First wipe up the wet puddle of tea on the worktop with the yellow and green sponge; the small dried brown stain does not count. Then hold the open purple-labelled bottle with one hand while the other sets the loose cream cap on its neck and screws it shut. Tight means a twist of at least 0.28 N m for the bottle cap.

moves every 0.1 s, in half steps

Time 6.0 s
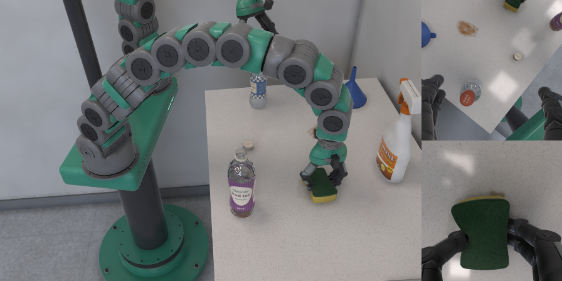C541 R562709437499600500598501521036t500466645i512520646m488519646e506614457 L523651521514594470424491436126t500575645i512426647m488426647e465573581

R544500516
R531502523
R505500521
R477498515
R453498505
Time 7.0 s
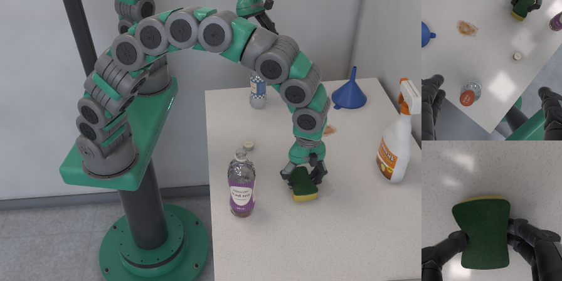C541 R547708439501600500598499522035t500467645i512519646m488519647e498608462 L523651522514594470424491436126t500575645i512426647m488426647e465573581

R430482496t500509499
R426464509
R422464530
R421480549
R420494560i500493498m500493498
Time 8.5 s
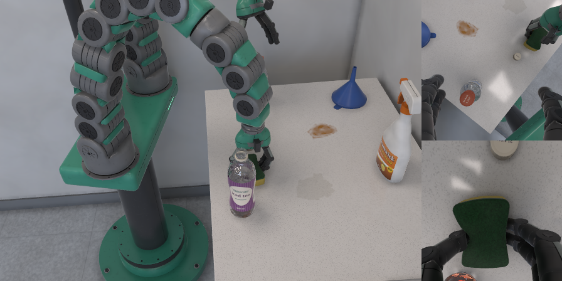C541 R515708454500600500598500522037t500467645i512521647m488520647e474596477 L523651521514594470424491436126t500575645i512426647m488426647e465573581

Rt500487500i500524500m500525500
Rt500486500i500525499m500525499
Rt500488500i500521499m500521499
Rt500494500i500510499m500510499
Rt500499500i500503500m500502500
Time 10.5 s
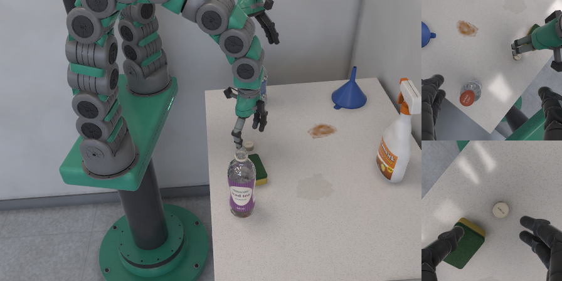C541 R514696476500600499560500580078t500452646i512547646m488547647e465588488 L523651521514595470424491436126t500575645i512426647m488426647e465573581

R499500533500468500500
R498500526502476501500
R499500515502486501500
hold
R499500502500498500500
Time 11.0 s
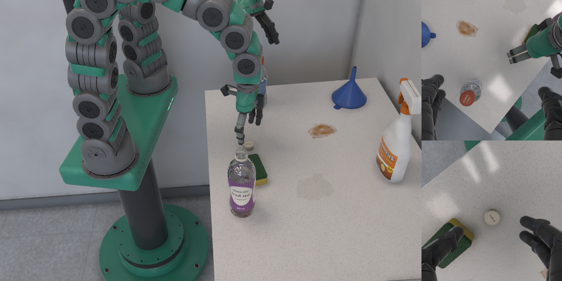C541 R514696481500600500547500588078t500452646i512547646m488547647e465587490 L523651521514594470424491436126t500575645i512426647m488426647e465573581

hold
R500502500i500498500m500499500
R500512500t500505500i500493500m500493500
R500528500t500511500i500488500m500488500
R501540498i500488500m500488500
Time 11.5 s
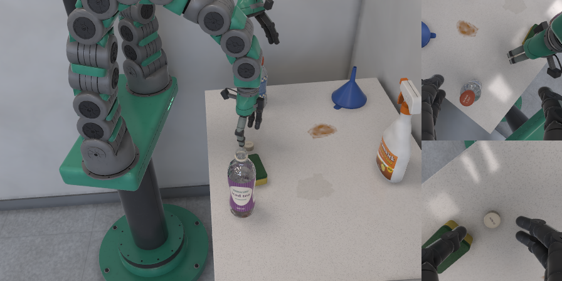C541 R514700481500600500546500589064t500458646i512539646m488540647e466589489 L523651521514594470424491436126t500575645i512426647m488426647e465573581

R501548498t500510500i500495500m500495500
R500546500t500504500i500495500m500495500
R503538499t500504500m500496500
R500526500t500505499i500495499m500495499
Rt500501500i500499500m500499500
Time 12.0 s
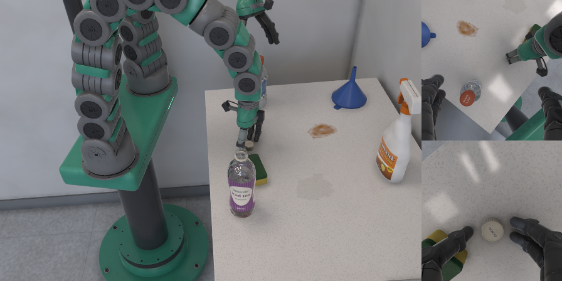C541 R514710481500600500546500589048t500467645i512532646m488532646e471594488 L523651521514594470424491436126t500575645i512426647m488426647e465573581

Rt500501500m500499500
Ri500500501
Rt500501500 Lt500499500i500501500m500501500
Rt500507500i500494500m500494500 Lt500495500i500505500m500505500
Rt500512500i500488500m500488500 Li500505500
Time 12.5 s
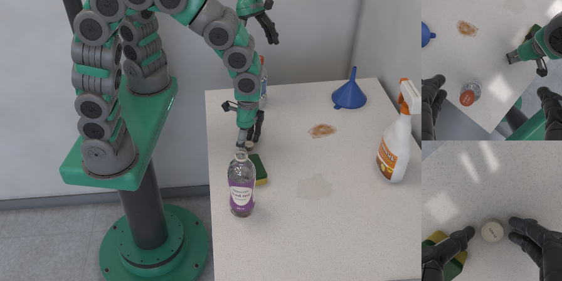C541 R514710481500600500546500589043t500470645i512530647m488530647e471594488 L523651521514594470424491436126t500572646i512429647m488429647e465573581

Rt500512500i500488500m500488500 Lt500495500i500505500m500505500
Rt500511500i500488500m500488500 Lt500496500i500504500m500504500
Rt500506499i500496499m500496499 Lt500496500i500505500m500505500
Rt500515494i500489496m500489496 Li500503500
Rt500525487i500482492m500481492 Lt500500501i500501500m500501500
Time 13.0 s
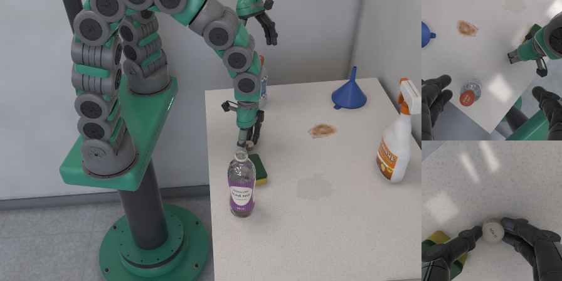C541 R514710481500600500546500589022t500481645i512520646m488520646e471594488 L523651521514594470424491436113t500566646i512436647m488436647e465573581

Rt500528485i500479491m500478491 Lt500491502i500507501m500507501
Rt500528485i500477490m500476490 Lt500499500i500500499m500500499
Rt500527486 Lt500495501i500504501m500505501
R503482499 Lt500503498i500497499m500497499
R506454496500496500500
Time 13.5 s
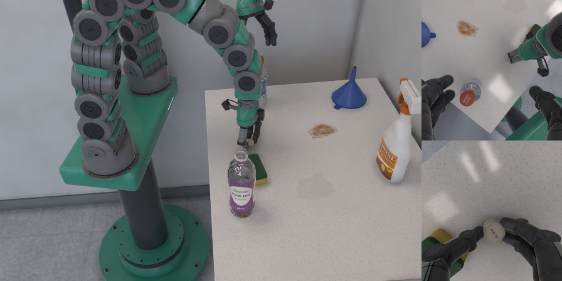C541 R514707480500600500546500589021t500482644i512519646m488520646e470593488 L523651521514594470424491436107t500563646i512438647m488439647e465573581

R515428492500486500500e479466498
R528408485500474500500t500529484i500475489m500474488e483462489
R539398482500464500500e490462479 L497508485495502497500t500501500m500499500
R542396479500460500500e497464471 L491518464488506492500
R542398479500460500500e503468472 L485528441481510488500
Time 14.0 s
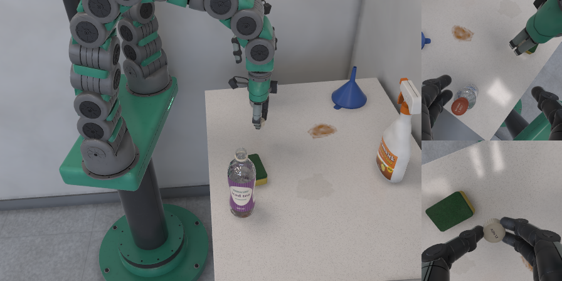C541 R521685477500600500523500597020t500482644i512519646m488520646e466584484 L522653518515593467422490438112t500565645i512436646m488436646e464574581

R543398477500462500500e508472475 L481534423476512485500
R543398477500460500500 L477542414472514485500
R540400478500460500500 L477542409468514484500
R531410471500460500500 L477544409468516484500
R517426457500460500500 L477542409469516482500
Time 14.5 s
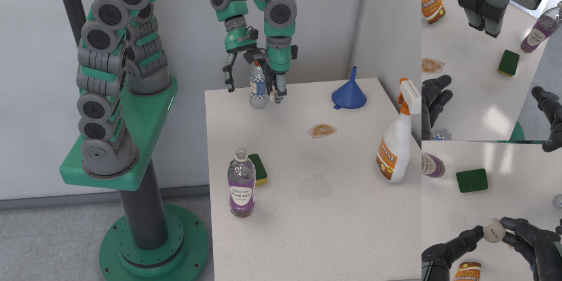C541 R532656469500600500484500599020t500482644i512519646m488520646e469577477 L516665492522578441413488453112t500565645i512436646m488436646e467582580

R499446441500460500500 L477544409468514484500
R480466425500462500500 L477544409468514484500
R461488413499462502500 L477544409468516484500
R452500406497462501500 L477544409469516482500
R446504403497464501500 L477546409469514482500
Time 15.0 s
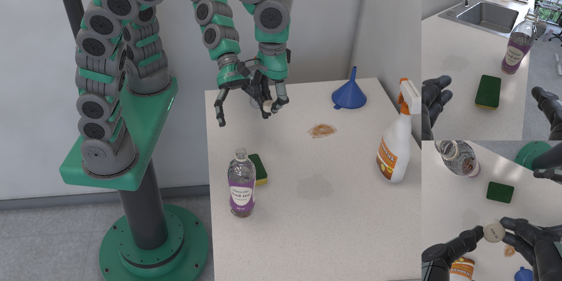C541 R523650447500600500450500587020t500482644i512519646m488520646e464576464 L510676467522555420406492468112t500565645i512436646m488436646e480599574

R446506403500466500500 L479544409468514484500
R453504415500470500500 L479544409468514484500e575618460
R462502433499476502500 L477546409468514484500e569628452
R478502460499486502500 L479538422472512485500
R492500485 L485530441479510489500
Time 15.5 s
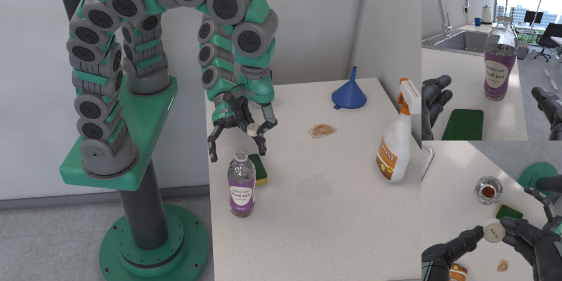C541 R514651430500600501433499575020t500482644i512519646m488520646e455577451 L505686444517530406402498481112t500565645i512436646m488436646e498628563

L491520464486506493500e521558477
L496510487e507522486
Le502504496
hold
L501500498t500498500i500502500m500502500
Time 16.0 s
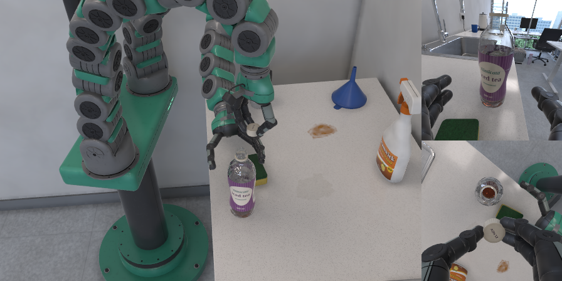C541 R514651430500600500433500575020t500482644i512519646m488520646e455577452 L504688441516526405401500483112t500565645i512436646m488436646e500635560

L504500484t500492500i500507500m500507500
L505502464t500487500i500513500m500512500e492490458
L506502445i500513500m500513500e487488437
L510500433t500493500i500513500m500512500
Rt500529485i500474489m500473488 L509500435t500496500i500513500m500513500
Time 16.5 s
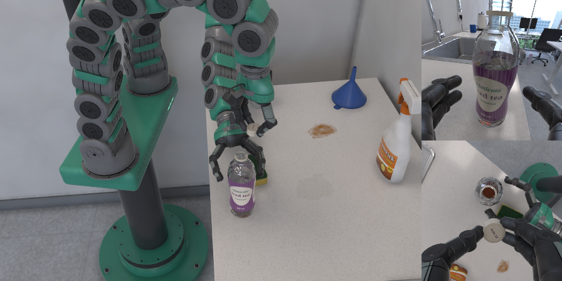C541 R514651430500600500433500575020t500482644i512519646m488520646e455577452 L505688428515526405401499484083t500552645i512452646m488452646e499635549

L508500446t500496500i500513500m500512500e483490437
L503498463t500494500i500512500m500512500e484482452
Lt500492500i500512500m500512500e490486475
Lt500490500i500510500m500511500
Lt500491500i500505500m500505500
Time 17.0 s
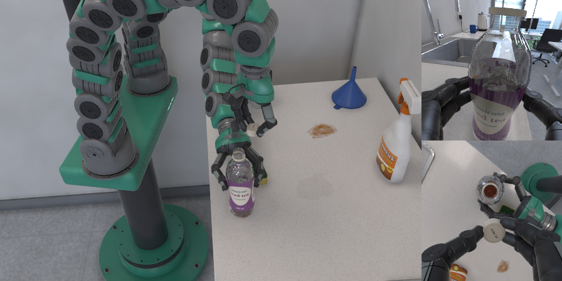C541 R514651430500600500433500575020t500482644i512519646m488520646e455577452 L506688422516526405401499483058t500543646i512469647m488468647e497633540

Li500504500m500500501
Lt500491499i500507499m500507499
Lt500478496i500517496m500518496
L503500499t500466490i500527491m500528491
Lt500466490i500527491m500528491
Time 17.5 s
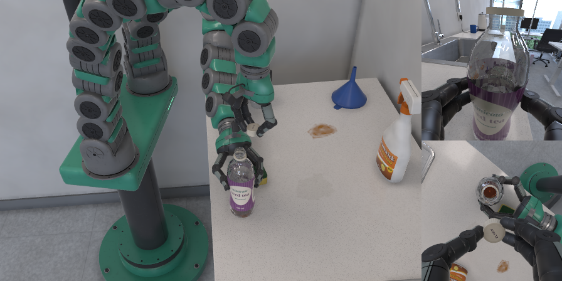C541 R514651430500600500433500575020t500482644i512519646m488520646e455577452 L507688422516526405401499483052t500539645i512470646m488469646e497633540

L502500501t500465489i500529490m500530490
hold
hold
R484506483
R469512468
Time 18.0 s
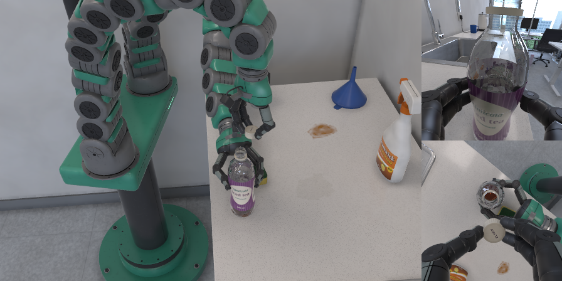C541 R512652427500600500433500575020t500482644i512519646m488520646e454577451 L507688422516526405401500483051t500538644i512471646m488470646e497633540

R463516463
R465518464
R478520477
R493520492
R498518499
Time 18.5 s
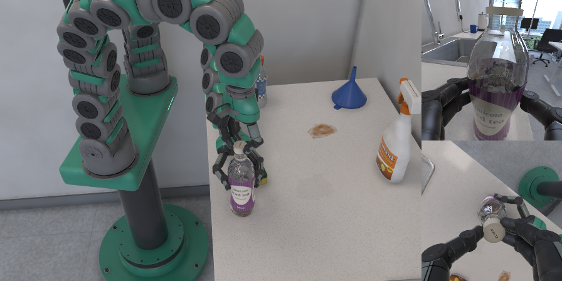C541 R506657421500600501433499575020t500482644i512519646m488520646e449578446 L507688422516526405401500483051t500538644i512471646m488470646e497633540

R500514500
R500508500
hold
hold
R500502500498544499500
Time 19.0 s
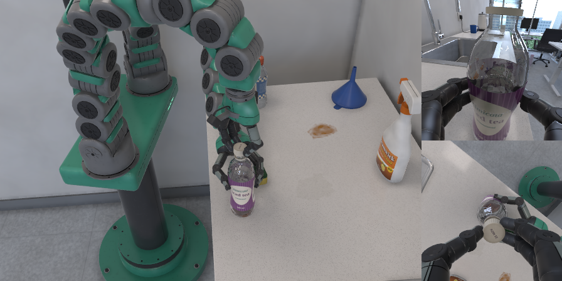C541 R506658421500600501436499577020t500482644i512519646m488520646e449579445 L507688422516526405401500483051t500538644i512471646m488469646e497633540

R498502499498588499500
R498504499498606499500
R498504499500608500500e509490522
R497502501500608500500
R497502501500608500500
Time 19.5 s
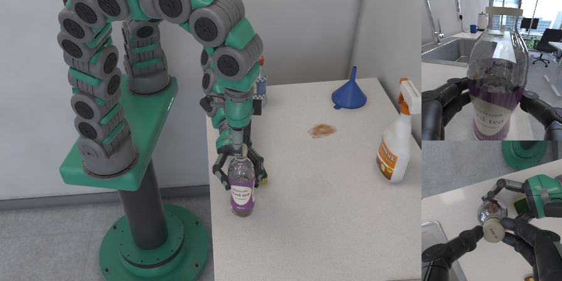C541 R505659421500600500527500596020t500482644i512519646m488520646e451577450 L507688422516526405401500483051t500538644i512471646m488470646e497633540

R497504501500608500500
R497504501500608500500
R499502502499608502500
R499502502499608502500
R499502502500608500500
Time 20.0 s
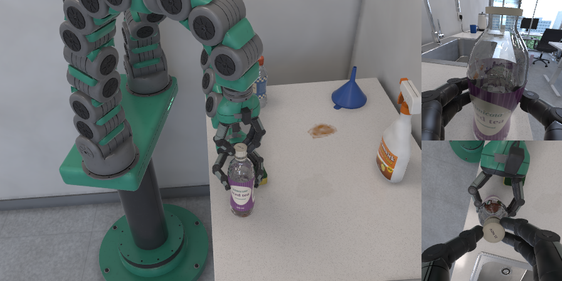C541 R505659422500600500596500529020t500482644i512519646m488519646e453576455 L507688422516526405401499483051t500538644i512471646m488470646e497633540

R498502504500608500500
R501502503499608502500
R501502503499608502500
R501502503500606500500
R501502503502606501500
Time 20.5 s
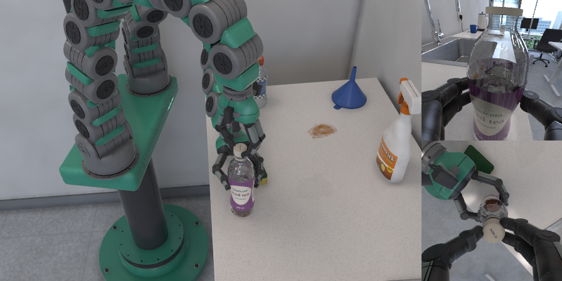C541 R505659422501600500577499436020t500482644i512519646m488519646e456576462 L507688422516526405401499483051t500538644i512471646m488470646e497633540

R502502501502608501500e523510521
R502502501502608501500
R502502501500608500500
R504502502500608500500
R502502501502608501500
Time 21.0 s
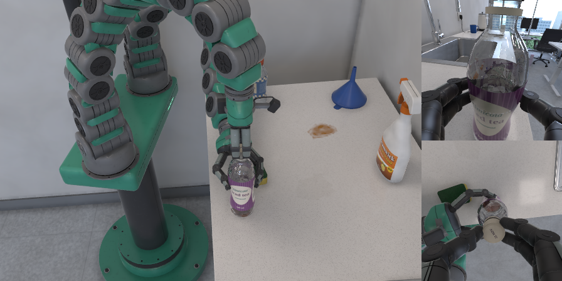C541 R506659422500600499487499401020t500482644i512519646m488519646e461579467 L507688422516526405401499483051t500538644i512471646m488470646e497633540

R502502501502606501500
R503502499502606501500
R503502499500608500500
R501502498501608498500
R501502498501606498500
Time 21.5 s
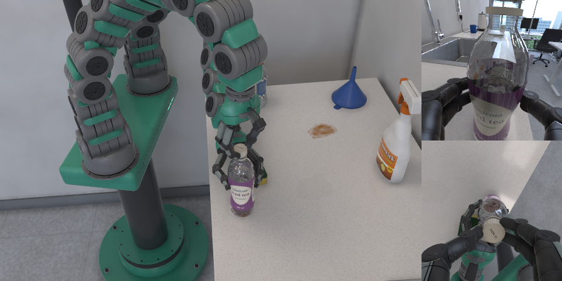C541 R506659422500600500410500457020t500482644i512519646m488519646e464582469 L507688422516526405401499483051t500538644i512471646m488470646e497633540

R502502496501606498500
R501502498500600500500
R500502500500564500500
R500502500500524500500
hold
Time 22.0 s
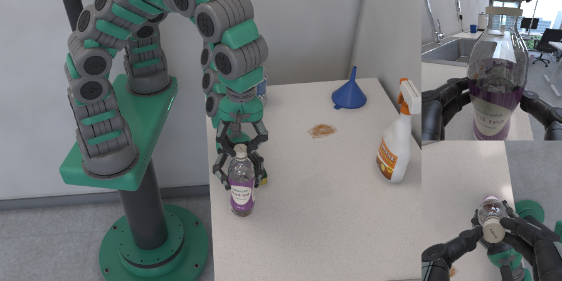C541 R506659422499600500401500514020t500482644i512519646m488519646e466583470 L507688422516526405401499483051t500538644i512471646m488470646e497633540

hold
Rt500522490i500481492m500480492
Rt500508497i500493498m500493498
Rt500499500i500501500m500501500
Rt500499500
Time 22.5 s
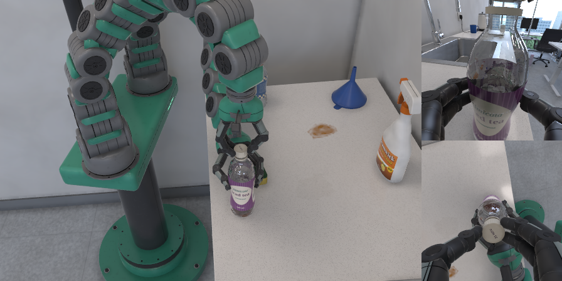C541 R506659422500600500401500514024t500480645i512520646m488521646e466583470 L507688422516526405401499483051t500538644i512471646m488470646e497633540

Rt500499500i500502500m500502500
Rt500498500i500502500m500502500
Rt500494500i500505500m500505500
Rt500493500i500506500m500506500
Rm500504500
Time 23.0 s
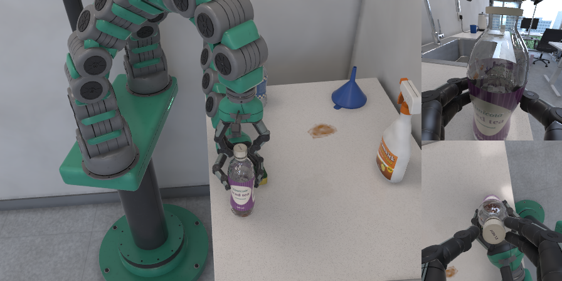C541 R506660422500600500401500513036t500474645i512526646m488526646e466584470 L507688422516526405401500483051t500538644i512471646m488470646e497633540

Ri500502500
R500498500500492500500
R499498502500454500500t500500501e500500500
R501500503500412500500m500500501
R499500502500392500500
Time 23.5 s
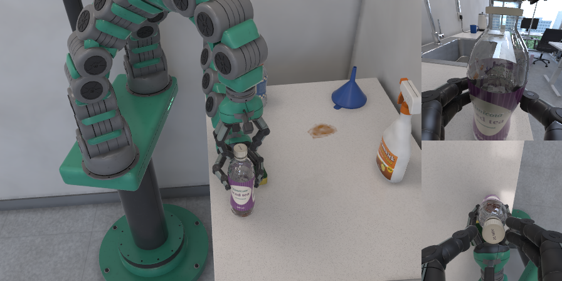C541 R506659422500600500404500470038t500472646i512527646m488528646e466583470 L507688422516526405401500483051t500538644i512471646m488470646e497633540

R498500504500388500500
R499500502500388500500 Lt500467491i500529490m500530489
R501498503500388500500
R499498502500388500500
R497498501500386500500
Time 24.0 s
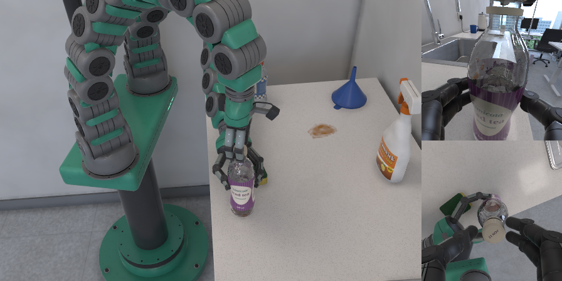C541 R506659422500600500477500403038t500472646i512527646m488527647e462580467 L507688422516526405401500483051t500538645i512471646m488470646e497633540

R497500501500388500500
R497500501500388500500
R497498501500388500500
R498500499500388500500e487494486
R499500497500388500500e489494486
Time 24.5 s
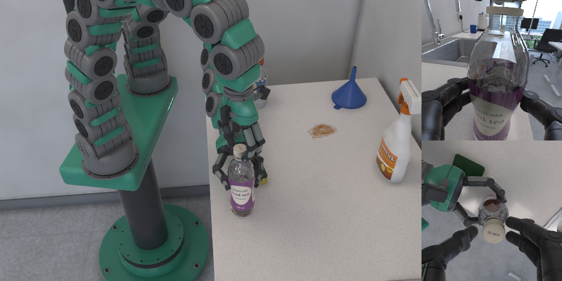C541 R505659422500600500572500431038t500472646i512527646m488527647e458577463 L507688422516526405401500483051t500538645i512471646m488470646e497633540

R499500497500388500500
R499500497500388500500
R499500497500388500500
R501500498500388500500
R501500498500388500500
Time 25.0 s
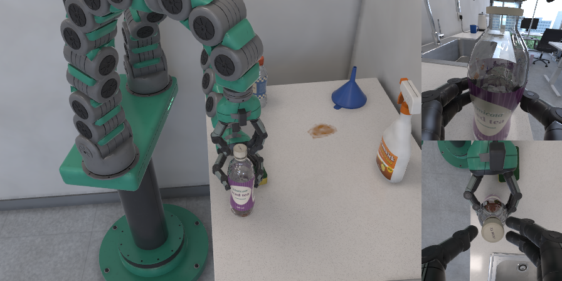C541 R505659422500600500599500517038t500472646i512527646m488527647e454576457 L507688422516526405401500483051t500538645i512471646m488470646e497633540

R501500498500388500500
R501500498500388500500
R501500498500388500500
R501500498500396500500
R503502499498434499500
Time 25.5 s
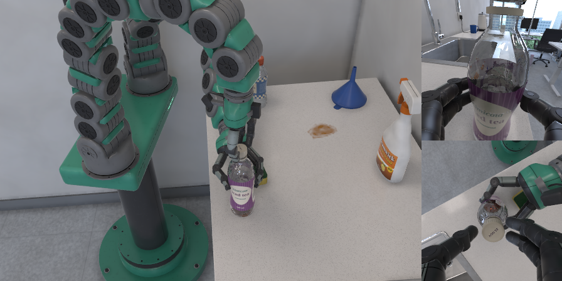C541 R505659421500600501538499593038t500472646i512527646m488527647e451577450 L507688422516526405401500483051t500538645i512471646m488470646e497633540

hold
R500500500499496502500
hold
hold
Rt500503500i500498501m500496500
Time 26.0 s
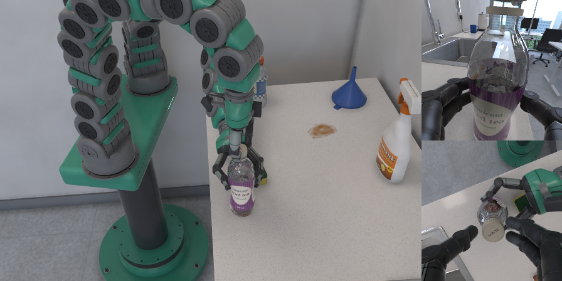C541 R505659421500600500527500596038t500472646i512527646m488527647e451577450 L507688422516526405401500483051t500538645i512471646m488470646e497633540

Rt500509500i500492501m500491500
Rt500511500i500489501m500488500
Rt500505499i500496499m500496499
Rt500515494i500488496m500488496
Rt500527486i500480491m500480491
